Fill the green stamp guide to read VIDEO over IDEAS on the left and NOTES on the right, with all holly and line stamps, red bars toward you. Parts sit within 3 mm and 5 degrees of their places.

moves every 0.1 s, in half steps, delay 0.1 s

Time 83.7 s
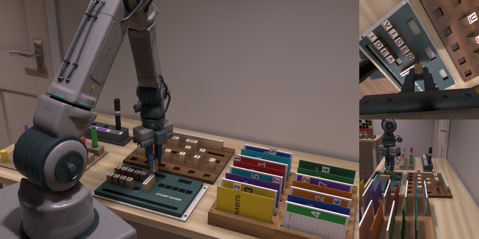C525 R483666529500600501573499569017e474532485

R443520463499438501500
R469530480500466500500
R487538493500488500500
R497536500
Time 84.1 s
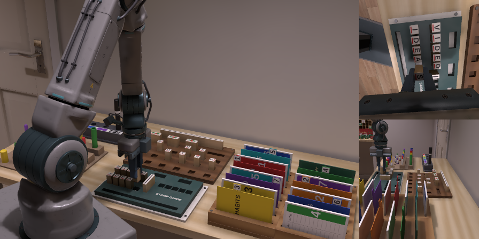C525 R473670522500600501541499591017e472531485

R501526499
R500514500
hold
hold
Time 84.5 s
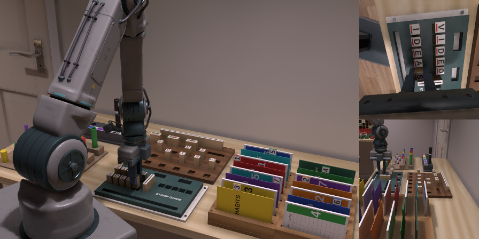C525 R472675522500600501541499591017e472534490

hold
R501502499
R501504499
R500508500
R500510500
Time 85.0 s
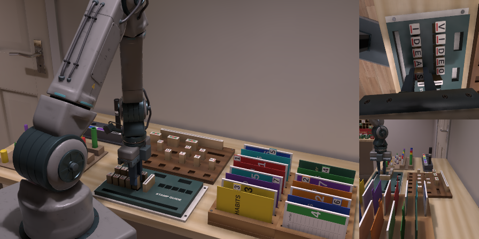C525 R472676522500600501541499591017e472534490

R500512500
R500512500
R500512500
R500510500
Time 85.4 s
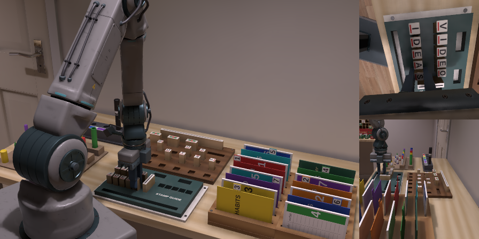C525 R473678522500600500541499591017e472536492

R500508500
hold
hold
hold
R500500500500500500510
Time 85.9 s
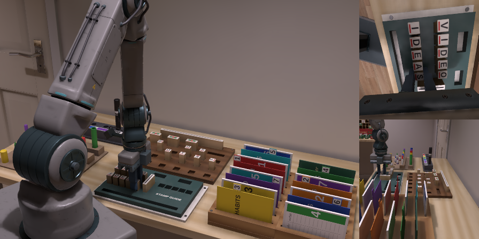C525 R473679522500600501541499591017e472537494

R500500500500500500509
hold
hold
R500496500
R500490500
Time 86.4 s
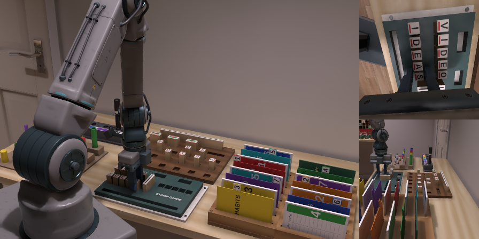C525 R473680522500600501541499591026e472537494

R500476500
R500462500
R501458513500510500500
R507468533499524501500
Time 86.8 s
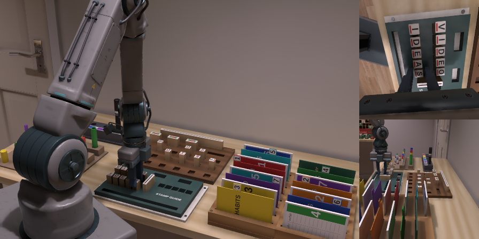C525 R472675522500600501541499591026e472534490

R516484564499544501505
R523494593501564501500
R527500614500578500500
R530500626500586500500
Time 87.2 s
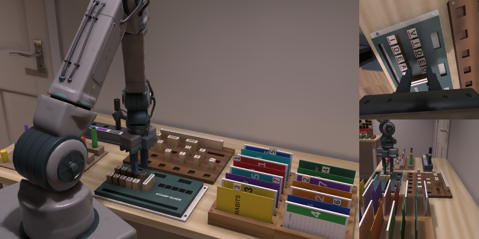C525 R475671533500600500565500576031e472535491

R530500629500590500500
R531500630501590499500
R530500629501590499500
R531504627501588499500
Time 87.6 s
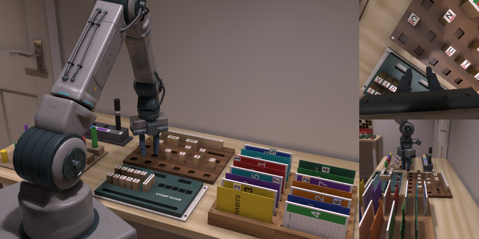C525 R481671559499600500597501525031e470544503

R529506616500580500500
R523510596500566500500
R516510566501546499500
R509508537503526500500
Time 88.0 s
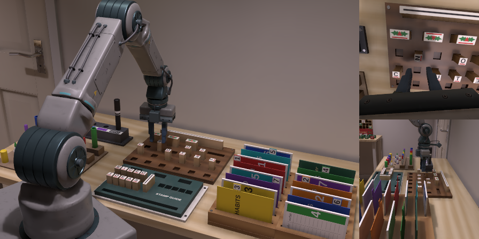C525 R486672582499600500596501471031e467558516

R504504513503510500500
R503502503
hold
hold
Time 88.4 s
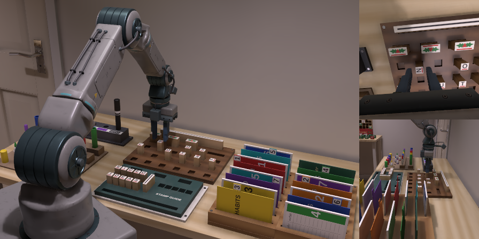C525 R487673587499600501591501460031e466562519

R500508500
R500516500
R500526500
R500528500
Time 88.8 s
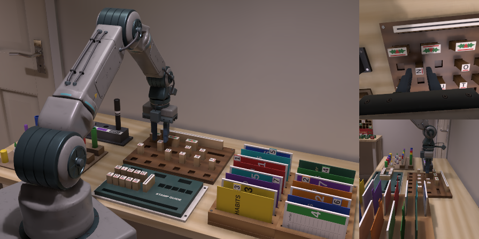C525 R487675587499600501592501460031e466563519

R500526500
R500518500
R499510499
R501502499500500500479
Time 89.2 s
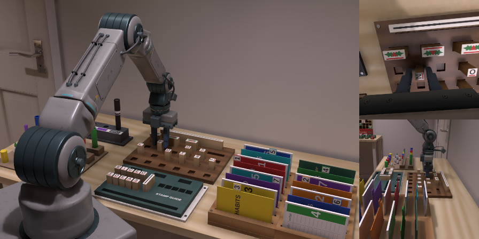C525 R487680587499600501592501460031e467566521

R501500499
R500500500
hold
hold
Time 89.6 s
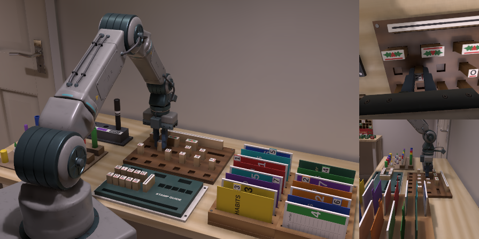C525 R487680587499600501592501460017e467566521

R500494500
R501486499
R501468499
R500454497500502500500
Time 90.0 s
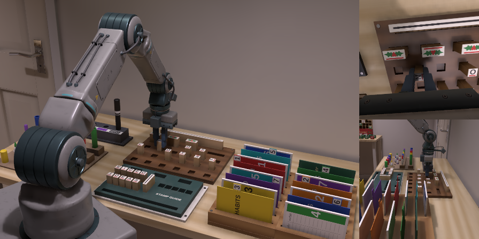C525 R487679587499600501592501460017e467565521

R500442494500506500500
R501444482500514500500
R503458452500534500500
R504476422499556499500
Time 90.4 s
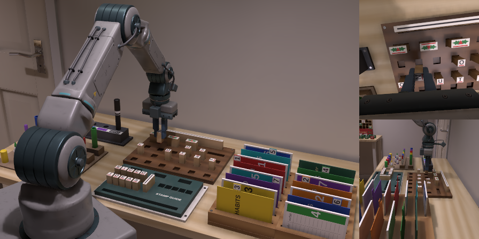C525 R487669585499600501590501456017e466558517

R505490395497576500500
R507498383499588501500
R507500374500594500500
R508500373500596500500
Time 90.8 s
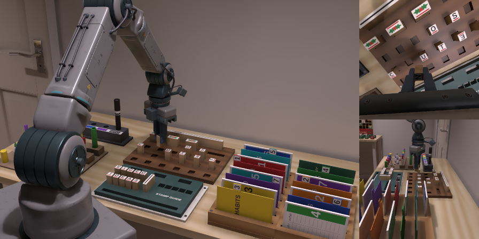C525 R488666567500600501559501419017e462546509

R505500373499596501500
R508500376499594501500
R507502388500584500500
R504508405499570499500
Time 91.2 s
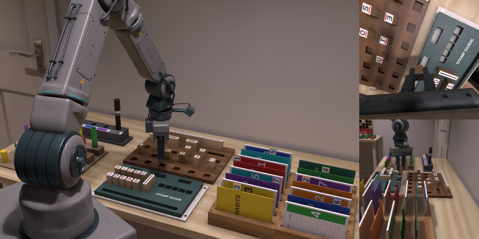C525 R490666542499600501496501400017e458537499

R503520435497548500500
R501530465499526501500
R501536487500510500500
R501536496
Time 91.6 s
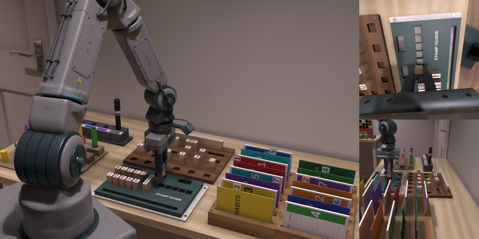C525 R491669527500600501461501408017e458535497

R500526500500500500500
R500514500
R500504500
R500502500
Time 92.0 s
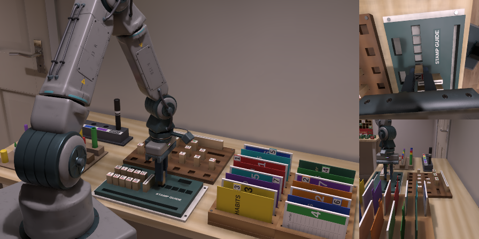C525 R491675527500600501459501409017e461538500

hold
hold
hold
R500500500
R500504500
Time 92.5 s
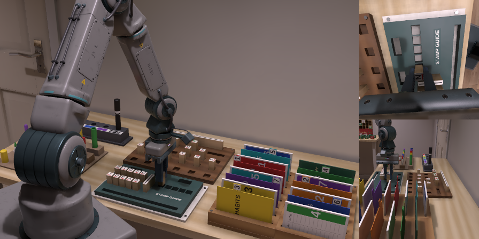C525 R491675527500600501460501409017e461538500

R500508500
R500510500
R500512500
R500512500
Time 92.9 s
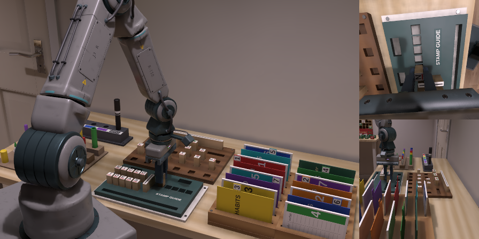C525 R491677527500600501460501409017e462539501

R500512500
R500510500
R500508500
hold
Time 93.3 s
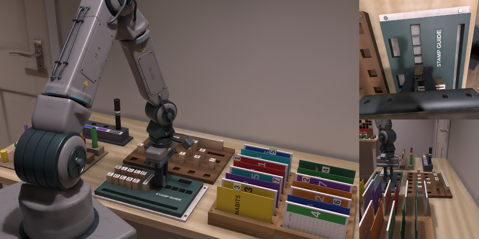C525 R491679527500600501460501409017e463540502

hold
hold
R500500500500500500510
R500500500500500500509
hold
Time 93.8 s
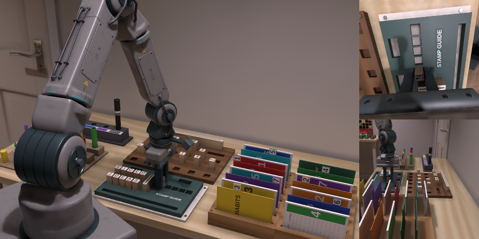C525 R491679527500600501460501409026e464541502

hold
R500496500
R500490500
R500478500
R500462500
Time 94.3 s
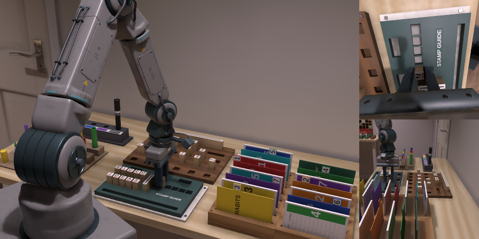C525 R491678527500600501460501409026e463540502

R506458511
R514468531
R527482561500500500505
R537494590
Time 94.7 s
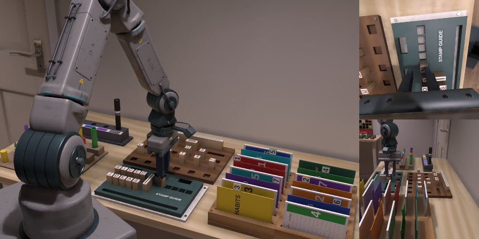C525 R493671531500600501460501408026e460537499

R546498610
R550502620
R551502621e507568561
R551504621e511574559
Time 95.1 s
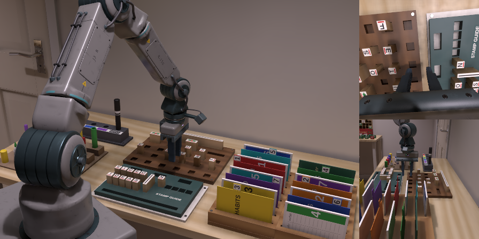C525 R502671553500600501460500408031e460545508

R544506612e517574551
R538510592
R527512564
R516508535
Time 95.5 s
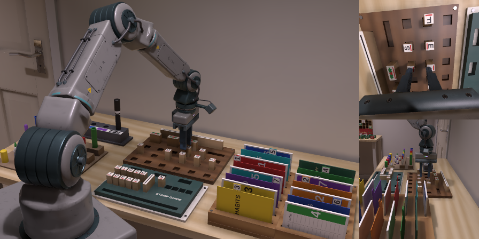C525 R510672574499600500460500408031e463560519

R506504514
hold
hold
R500508500
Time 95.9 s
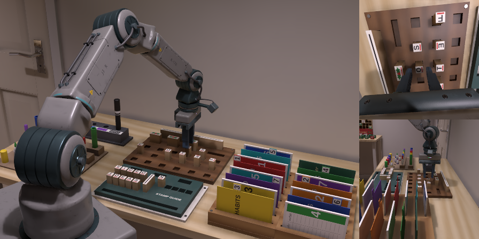C525 R511673577500600501460501408031e465564521

R501516499
R501526499
R500530500
R500526500
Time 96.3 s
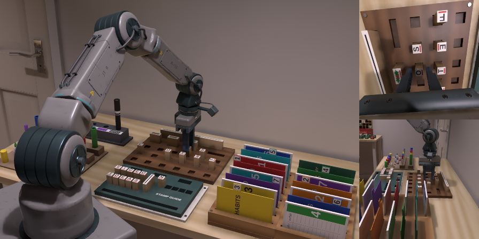C525 R511677577500600501460501408031e465566521

R500518500
R500510500
R500504500500500500479
hold
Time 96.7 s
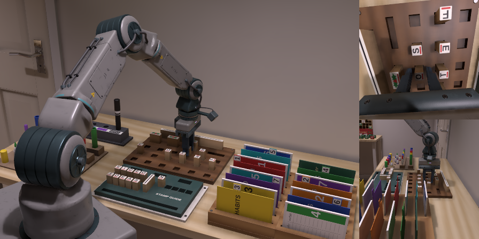C525 R511680577500600501460501408026e466568522

hold
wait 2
R500494500
R500486500
R500468500
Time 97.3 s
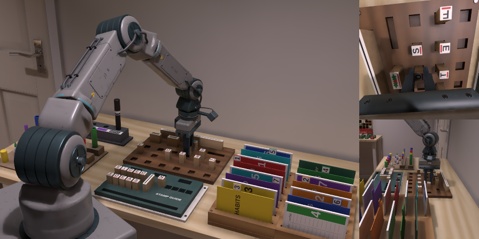C525 R511680577500600501460501408017e466568522

R499454499
R497444492
R493444479
R484458448
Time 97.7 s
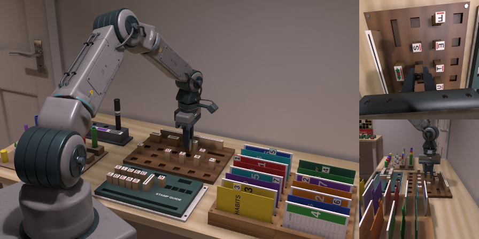C525 R511672576500600501460501408017e465563520

R474476415
R467490386
R461496371
R459500363
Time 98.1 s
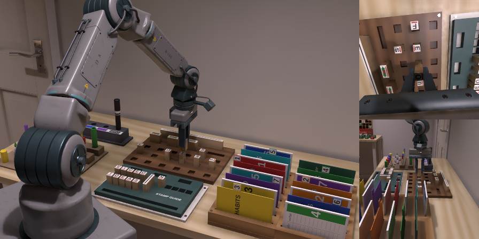C525 R507666561500600502460501408017e461550512

R459500363
R463504376
R469508395
R479520431
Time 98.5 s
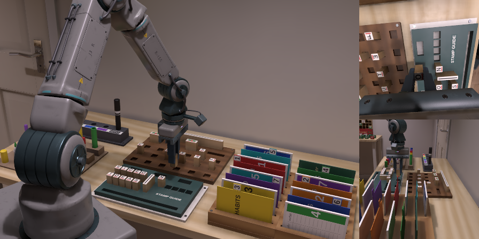C525 R499666535500600502460502408017e459537499

R489530460
R496538484
R499536496
R500524500
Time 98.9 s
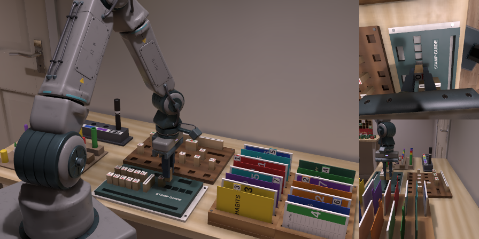C525 R496672525500600501460501408017e462536497

R500514500
hold
hold
hold
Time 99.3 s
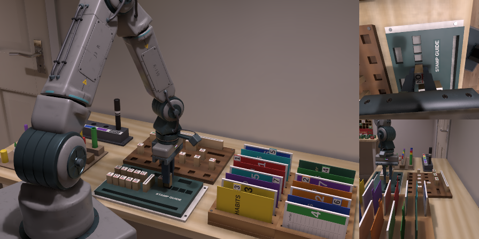C525 R496675525500600501460501409017e464538499

R500502500
R500506500
R500508500
R500510500
R500512500
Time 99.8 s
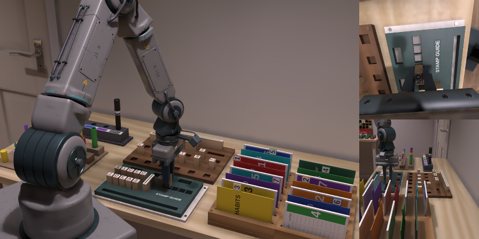C525 R496676525500600501460501408017e465539500

R500512500
R501512501
R501510501
R500508500
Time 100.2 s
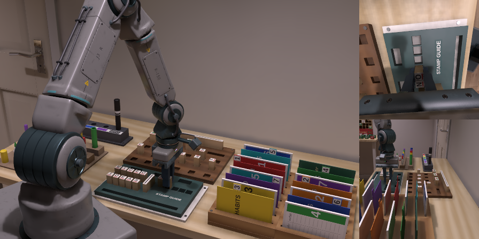C525 R496678525500600501460501409017e466540501

R500504500
hold
hold
R500500500500500500510
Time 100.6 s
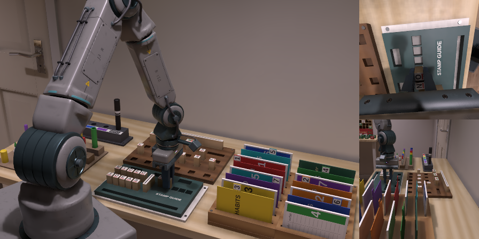C525 R496680525500600501460501409017e466541502

R500500500500500500509
hold
hold
hold
R500494500
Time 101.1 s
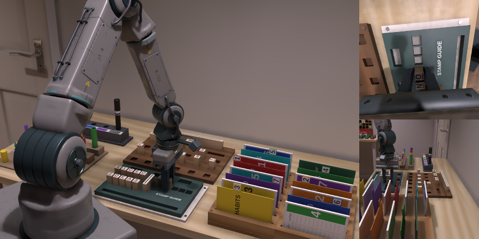C525 R496680525500600501460501409026e466541502

R500484500
R500468500
R501458504
R506462525
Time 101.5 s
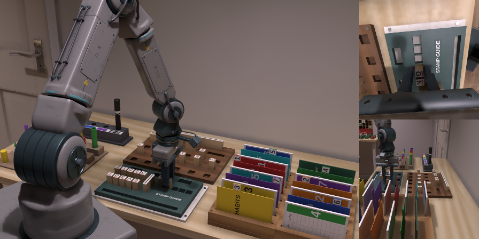C525 R496675525500600501460501409026e465539500

R513474549500500500505
R521490583
R531498610
R536502626
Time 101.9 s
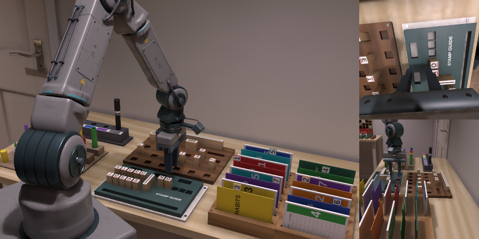C525 R499671537500600501460501409031e461539501

R536504629
R529508610
R523512588
R516512552
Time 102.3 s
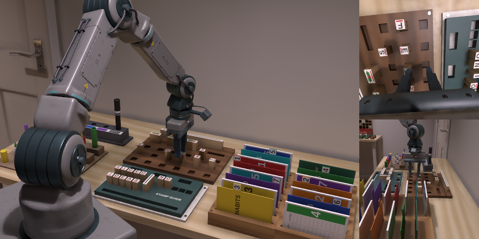C525 R505672560499600500460500408031e461551513

R507508524
R503502506
hold
R500500500
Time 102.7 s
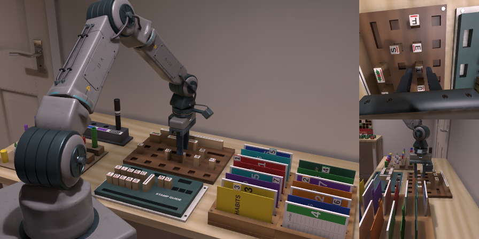C525 R507673566500600501460501408031e462556516

hold
hold
R500508500
R500516500
R500526500
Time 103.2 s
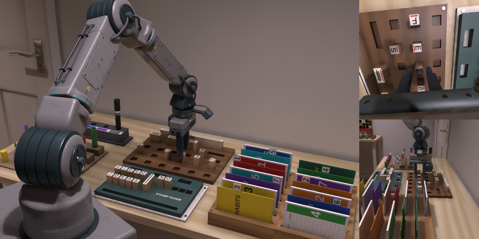C525 R506674566500600501460501408031e463556516

R500530500
R500526500
R500518500
hold
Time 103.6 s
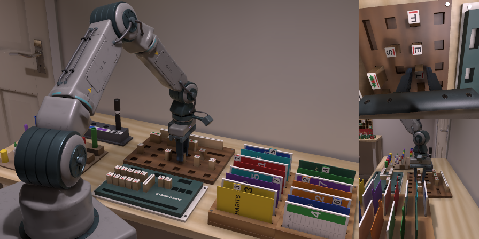C525 R506679566500600501460501408031e464559518

R501504499
hold
R500500500500500500479
hold
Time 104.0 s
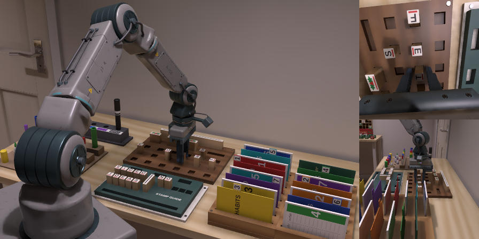C525 R507680566500600501460501408028e464560518

hold
hold
R501496499
R501492499
R500478500
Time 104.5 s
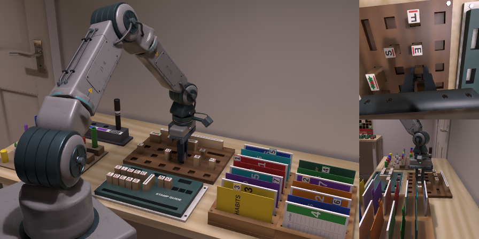C525 R507680566500600501460501408017e464560518

R499462499
R499446496
R499442490
R496450470
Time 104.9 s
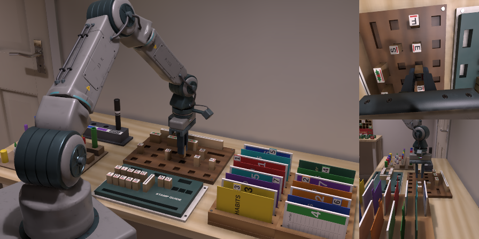C525 R506672565500600501460501408017e462556516

R493468442
R490484417
R488494398
R486500390
